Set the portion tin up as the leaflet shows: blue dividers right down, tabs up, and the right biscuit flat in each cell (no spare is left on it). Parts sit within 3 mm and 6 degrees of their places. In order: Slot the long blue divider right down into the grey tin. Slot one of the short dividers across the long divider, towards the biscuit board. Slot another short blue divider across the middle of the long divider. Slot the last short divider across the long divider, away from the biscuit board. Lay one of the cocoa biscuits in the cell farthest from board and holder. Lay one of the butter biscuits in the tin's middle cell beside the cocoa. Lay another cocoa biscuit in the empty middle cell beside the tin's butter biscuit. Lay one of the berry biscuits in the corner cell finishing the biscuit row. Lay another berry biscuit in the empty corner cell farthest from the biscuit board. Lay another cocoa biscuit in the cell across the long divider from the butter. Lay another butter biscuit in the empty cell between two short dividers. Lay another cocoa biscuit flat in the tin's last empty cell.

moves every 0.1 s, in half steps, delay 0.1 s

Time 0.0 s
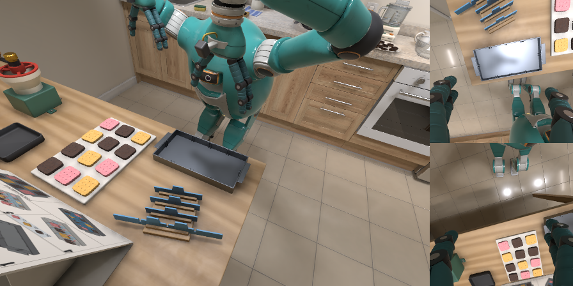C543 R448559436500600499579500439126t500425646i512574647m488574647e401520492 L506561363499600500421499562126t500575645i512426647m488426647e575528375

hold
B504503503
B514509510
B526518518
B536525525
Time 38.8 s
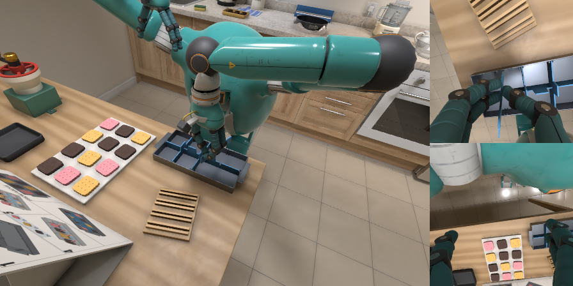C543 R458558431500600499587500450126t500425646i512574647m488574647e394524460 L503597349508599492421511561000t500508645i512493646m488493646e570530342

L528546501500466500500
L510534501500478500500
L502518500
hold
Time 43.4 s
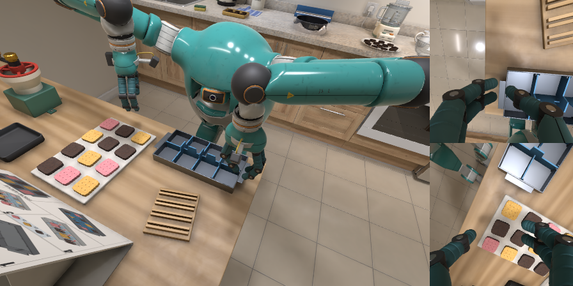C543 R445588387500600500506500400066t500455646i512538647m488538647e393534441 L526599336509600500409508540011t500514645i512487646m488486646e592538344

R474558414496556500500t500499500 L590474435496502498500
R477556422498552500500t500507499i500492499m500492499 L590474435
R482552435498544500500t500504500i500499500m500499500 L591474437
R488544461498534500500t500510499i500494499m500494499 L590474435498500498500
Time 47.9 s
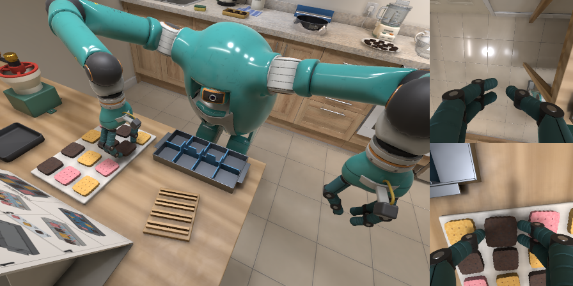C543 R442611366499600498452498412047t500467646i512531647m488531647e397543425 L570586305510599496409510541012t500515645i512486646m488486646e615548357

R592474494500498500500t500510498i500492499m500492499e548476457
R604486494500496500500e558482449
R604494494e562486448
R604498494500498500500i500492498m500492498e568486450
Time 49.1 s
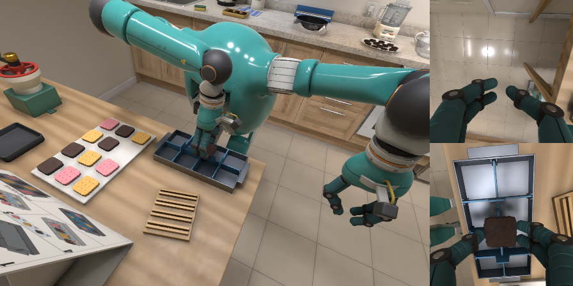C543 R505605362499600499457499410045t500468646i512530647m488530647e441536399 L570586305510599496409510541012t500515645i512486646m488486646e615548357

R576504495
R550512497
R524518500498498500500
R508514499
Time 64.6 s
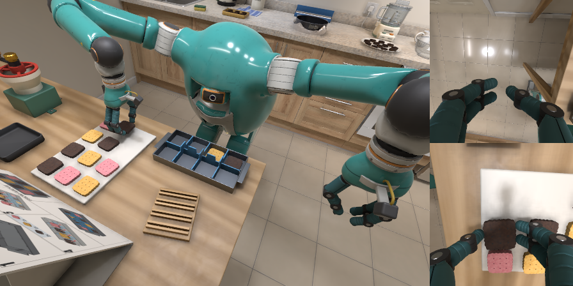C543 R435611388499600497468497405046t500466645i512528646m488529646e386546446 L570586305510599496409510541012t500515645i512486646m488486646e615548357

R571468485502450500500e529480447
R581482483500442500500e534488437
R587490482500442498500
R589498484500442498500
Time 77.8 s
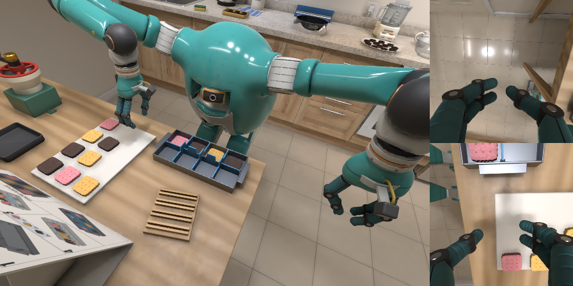C543 R442605391500600498461498408054t500464645i512535647m488535646e389540444 L570586305510599496409510541012t500515645i512486646m488486646e615548357

R406504523
R419506519
R449516513500502500500
R476524506
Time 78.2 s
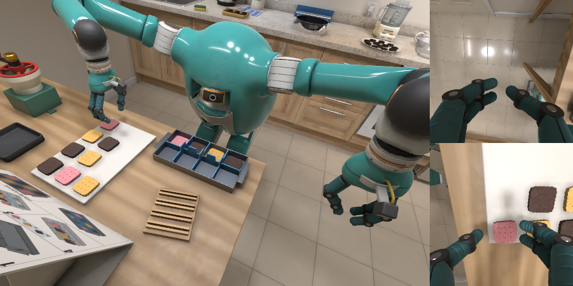C543 R422606396499600498460498408054t500464645i512535647m488535646e383544461 L570586305510599496409510541012t500515645i512486646m488486646e615547357

R494518501
hold
R500500500
hold
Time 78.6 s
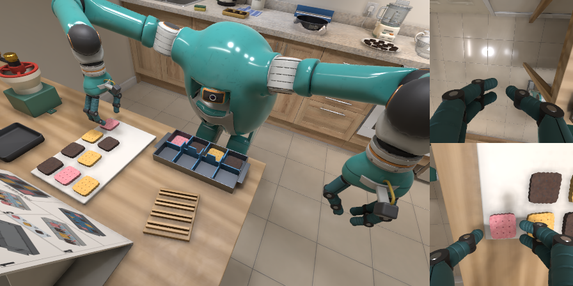C543 R419609396499600498459498409054t500464645i512535647m488535646e382546463 L570586305510599496409510541012t500515645i512486646m488486646e615547357

hold
R498510500502496500500
R494520499502494500500
R494526499500494500500
R498528500
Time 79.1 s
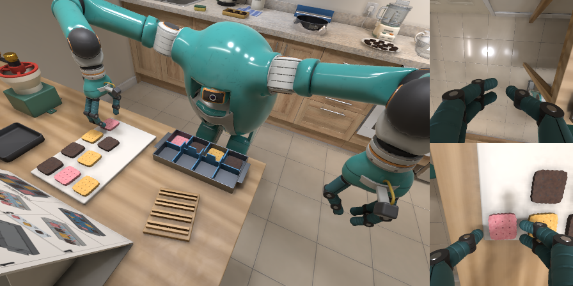C543 R418612396499600499462499408054t500464645i512535647m488535646e382547462 L570586305510599496409510541012t500515645i512486646m488486646e615547357

R500526500
R500520500
R500512500
hold
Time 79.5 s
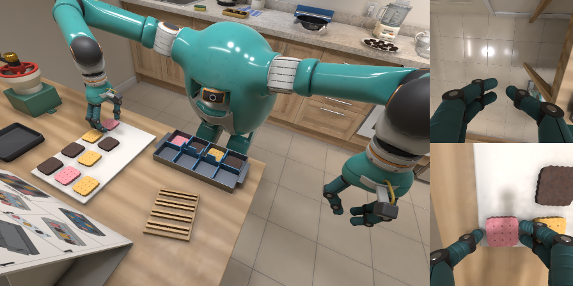C543 R418617396499600499463498407054t500464645i512535647m488535646e382549462 L570586305510599496409510541012t500515645i512486646m488486646e615547357

hold
Rt500504500i500496500m500496500
R500504500t500505500i500495500m500495500
Rt500505500
R500502502t500501500i500495500m500495500
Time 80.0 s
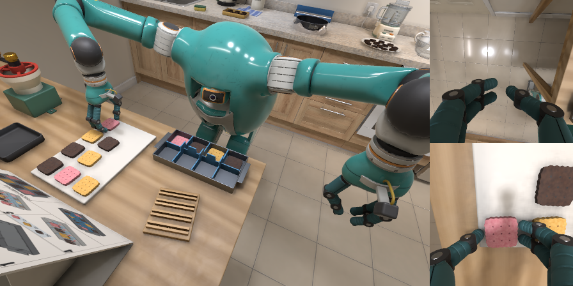C543 R418617396499600498462498407050t500466646i512533646m488532646e381549462 L570586305510599496409510541012t500515645i512486646m488486646e615547357

R500488502i500495500m500495500e504488502
R502470500502498500500i500495500m500500501
R519454488500492500500t500505499i500499500m500499500
R542452478500482500500t500509498i500498499m500497499
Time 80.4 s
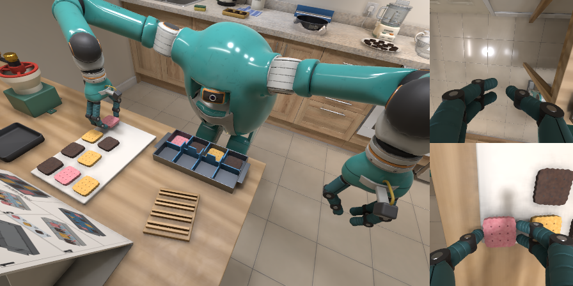C543 R418613396499600499464498407048t500465646i512530647m488530647e382547462 L570586305510599496409510541012t500515645i512486646m488486646e615548357

R569464466502470500500t500511498i500495499m500494499
R588478456502462500500m500493498
R598488453500458500500i500492498m500492498e535480404
R600492453498458500500
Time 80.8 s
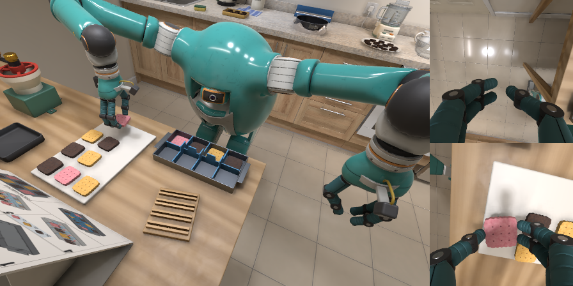C543 R434606388499600499486499401046t500468645i512531647m488530647e386544449 L570586305510599496409510541012t500515645i512486646m488486646e615548357

R598496453500456500500
R598498451500456498500
R598500451500458498500e560498412
R598500451498458498500e567498418
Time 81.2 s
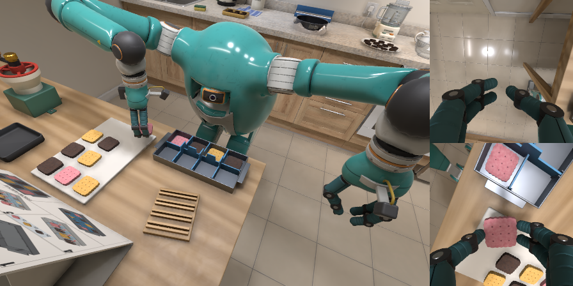C543 R456605378500600499518499402045t500468645i512530646m488530646e396541428 L570586305510599496409511541012t500515645i512486646m488486646e615548357

R598500453498458498500e571504421
R598500453500458500500e576504427
R598502451500458500500e584506430
R600502451498456498500e587510438
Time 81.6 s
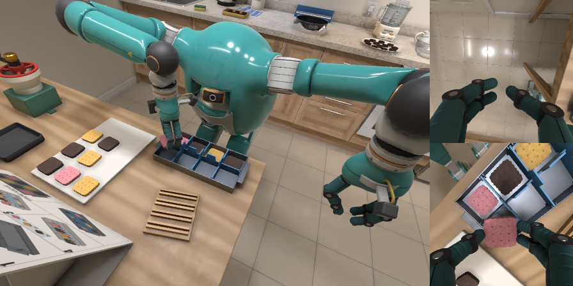C543 R477605368500600500548500412045t500467645i512530646m488530646e411542411 L570586305510599496409510541012t500515645i512486646m488486646e615548357

R600500453498456498500e589510446
R598500453500458500500
R598498451498458500500
R598502453498458498500
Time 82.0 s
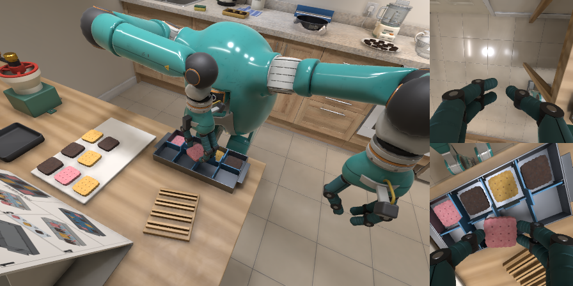C543 R498605358500600500573500432045t500467645i512530646m488530646e431544398 L570586305510599496409510541012t500515645i512486646m488486646e615547357

R590500458498462498500
R577504463498466498500e585512484
R550512475498474500500
R523520488500482500500
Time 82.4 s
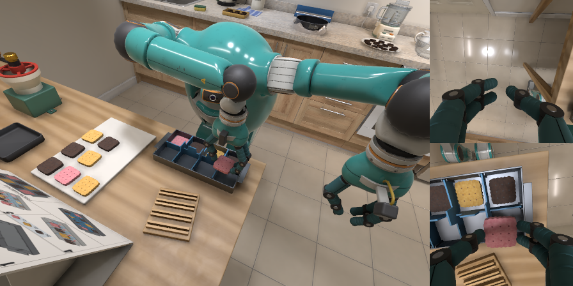C543 R516606349501600500589499454045t500467645i512530646m488530646e452548392 L570586305510599496409510541012t500515645i512486646m488486646e615548357

R506514495500490500500
hold
R500500500498500498500
hold
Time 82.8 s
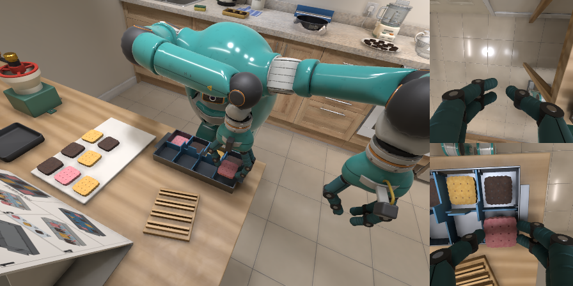C543 R518608348501600500592499460045t500467645i512530646m488530646e456550391 L570586305510599496409510541012t500515645i512486646m488486646e615548357

hold
R498508500
R496514498
R496518498
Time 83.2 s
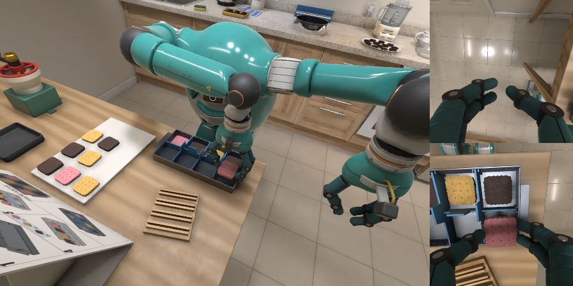C543 R518609348502600500591498460045t500467645i512530646m488530646e455550391 L570586305510599496409510541012t500515645i512486646m488486646e615548357

R498518500
R500512500
hold
hold
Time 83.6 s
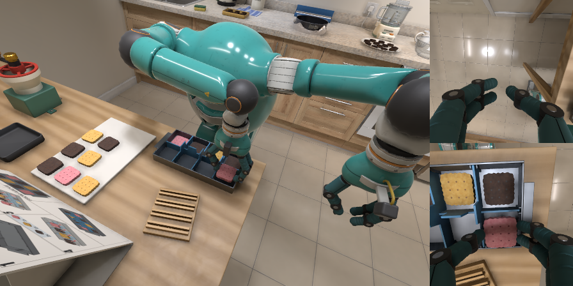C543 R517612348502600499591498460045t500467645i512530646m488530646e454552391 L570586305510599496409510541012t500515645i512486646m488486646e615548357

hold
Rt500492500i500506500m500506500
Rt500491501i500507501m500507501
Rt500490501i500507501m500507501
Rt500493500i500506500m500506500
Rt500499499
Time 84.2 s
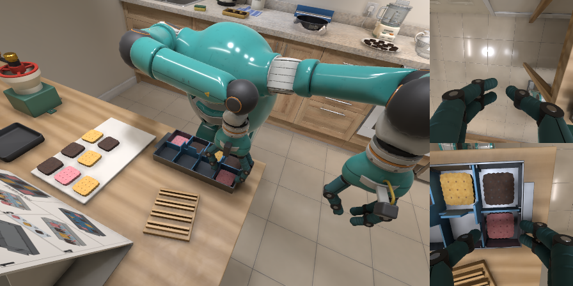C543 R517612348502600500591498460060t500459646i512536647m488536647e454552391 L570586305510599496409510541012t500515645i512486646m488486646e615548357

Rt500502499
hold
hold
hold
R500486500t500501500i500499500m500499500
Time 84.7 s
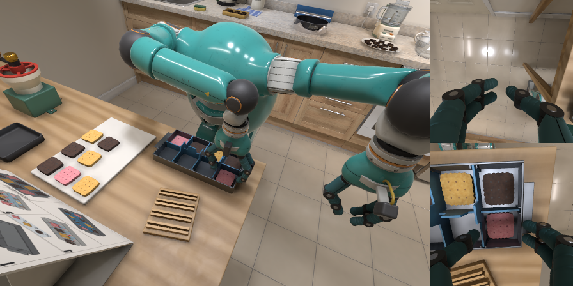C543 R517612348502600500591498460064t500459645i512540647m488539647e454552391 L570586305510599496409510541012t500515645i512486646m488486646e615548357

R496470500500502500500t500505500i500496500m500496500
R480460506500510500500t500503500i500497500m500497500
R459462512500520500500t500502500
R429476519500534500500t500506499i500495499m500495499e429470519
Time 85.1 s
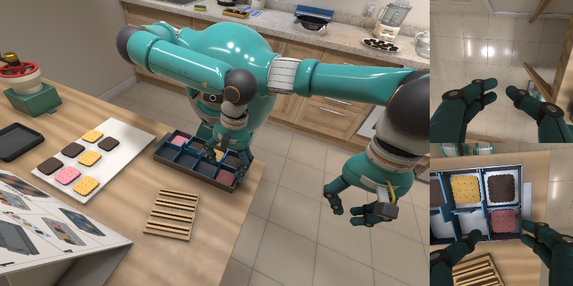C543 R514606349502600499589498455058t500462645i512537647m488537647e453550391 L570586305510599496409510541012t500515645i512486646m488486646e615548357

R406492527500544500500t500502500i500499500m500499500
R394500530502550502500t500505500i500496500m500496500
R394504530502550500500t500499501i500500501m500501501
R396502528500550500500m500501500e410488542
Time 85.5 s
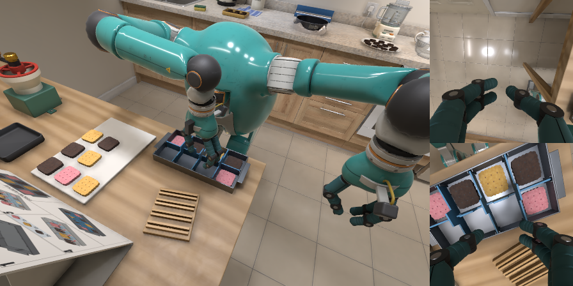C543 R495604354501600499570498429051t500466645i512534646m488534646e435545397 L570586305510599496409510541012t500515645i512486646m488486646e615548357

R396502530500550502500i500501500e416488548
R396500530502550502500e421488553
R396502530502550500500
R396500528500550500500
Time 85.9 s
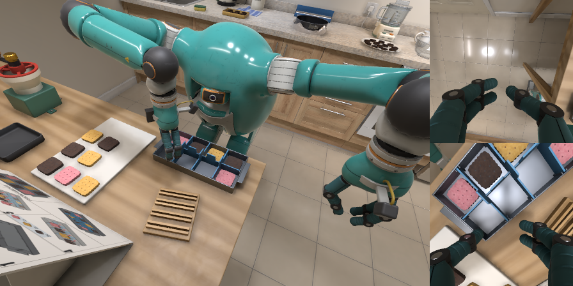C543 R472604360500600498539498408053t500465646i512534647m488535647e416543407 L570586305510599496409510541012t500515645i512486646m488486646e615548357

R396502530502550500500
R396502530502550500500e440496566
R396502528500550502500
R398500527500550502500
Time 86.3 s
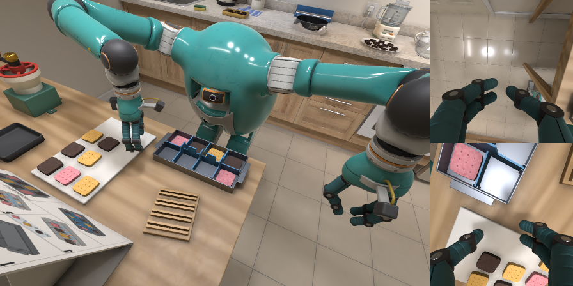C543 R450605366500600498503498400053t500465646i512535647m488535647e401543421 L570586305510599496409510541012t500515645i512486646m488486646e615548357

R398502529502548502500
R406504527500544500500
R422508521500540500500e473502553
R451516513500532502500
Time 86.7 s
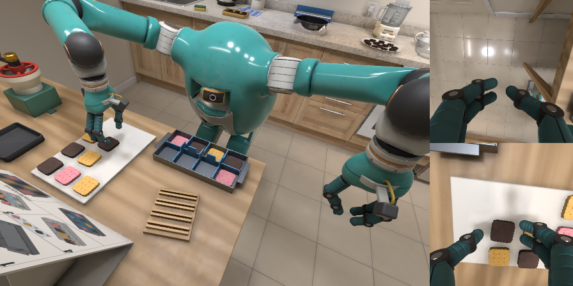C543 R429605372500600498469498405053t500465646i512535647m488535647e391544436 L570586305510599496409510541012t500515645i512486646m488486646e615547357

R478520504500522502500
R494516501
R500506500
R500502500500500500500
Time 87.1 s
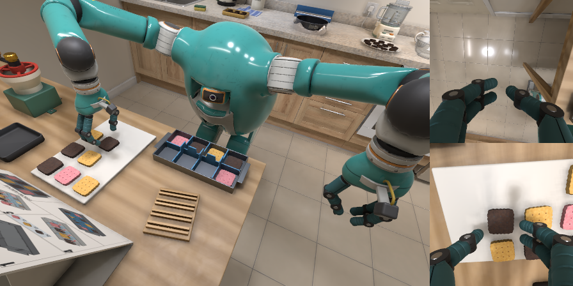C543 R424609373499600499456498410053t500465646i512535647m488535647e389544440 L570586305510599496409510541012t500515645i512486646m488486646e615547357

hold
R500502500
R502510502500502500500
R504520502500504500500
R504528500500504500500
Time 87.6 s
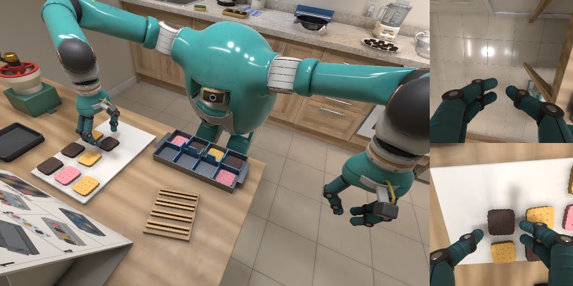C543 R424610373499600499455498411053t500465646i512535647m488535647e388545440 L570586305510599496409510541012t500515645i512486646m488486646e615547357

R502530500500504500500
R500526500
R500522502
hold
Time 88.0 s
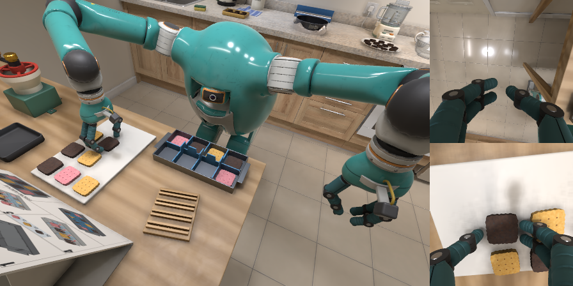C543 R425616373499600499453498412053t500465646i512535647m488535647e388547439 L570586305510599496409510541012t500515645i512486646m488486646e615547357

R500504500
Rt500499500
hold
Rt500504500i500496500m500496500
Rt500505500i500495500m500495500
R500506500m500495500
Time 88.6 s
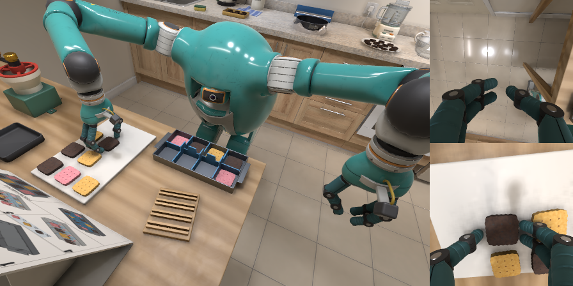C543 R425616373499600499453499412053t500465645i512534646m488535647e388548438 L570586305510599496409510541012t500515645i512486646m488486646e615547357

Rt500505500i500495500m500495500
Rt500501500i500499500m500499500
Rt500505499i500498499m500498499
Rt500508498i500496499m500495499
Rt500510498i500494499m500494499
R500504500500500500500
R500504500i500494499m500494499
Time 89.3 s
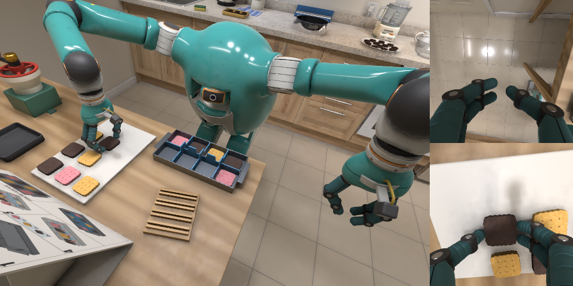C543 R425617374499600499453499412046t500468645i512530646m488531646e388548438 L570586305510599496409510541012t500515645i512486646m488486646e615547357

R500502500
R500490500
R502472498500498500500
R518454494500488500500
R539450488500476500500e518476480
R567462482500462500500e529476461
